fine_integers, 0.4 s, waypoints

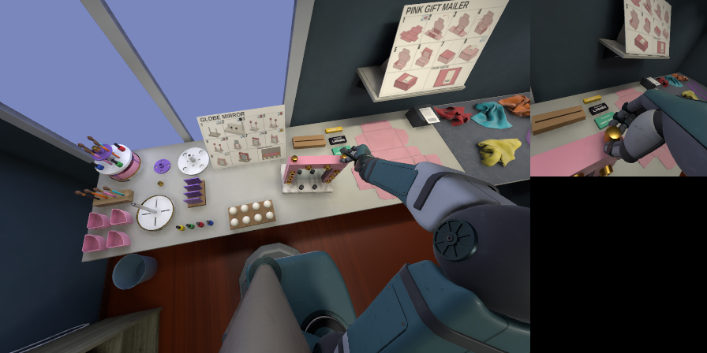R 335 526 276, -20 34 -92, 85 53 0, 20, tips 13 27 125, 25 63 126, 6 63 125. Base. Head 80 67. Camera -50 231 913, 7 38 -92, 99 -17 0
33533,52575,27622,-13494,-24264,-2817,2027,1332,2744,12454,2452,6271,12586,589,6271,12463,0,0,0,13982,11694

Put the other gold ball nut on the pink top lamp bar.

33574,52402,27546,-14775,-20143,-5629,595,1705,4005,12151,2350,5551,12373,589,5873,12365,6,0,0,13968,11693
